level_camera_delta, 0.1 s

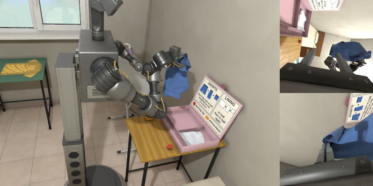R 289 418 1136, 67 9 74, -6 100 -7, 4. L 229 759 1369, 49 3 -87, 1 -100 -3, 67. Base. Camera 1049, 5 53 85, 100 -9 0

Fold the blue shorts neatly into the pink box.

R499493502501497500499 L507494480488505497503 B500500500
